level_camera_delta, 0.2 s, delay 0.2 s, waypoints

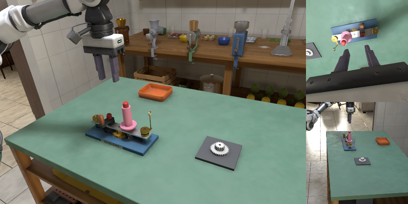R -146 239 616, 0 100 0, -89 0 46, 40. Base. Camera 458, -3 47 88, 100 6 0

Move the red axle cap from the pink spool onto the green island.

R542508492500503500500 B500500500
